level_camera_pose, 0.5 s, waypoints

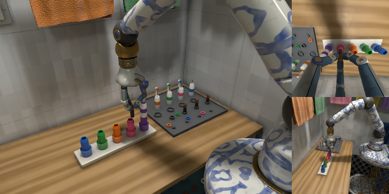R -57 407 653, 2 100 0, -100 2 -7, 9, tips 0 -12 146, 11 6 147, -11 6 146. Base. Camera 567, -1 50 87, 100 2 0
R486602413502600500400502493009t500500500i500500500m500500500 B500500500

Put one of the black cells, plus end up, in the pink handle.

R483604417501600500400501492000t500510495i486492492m513493492
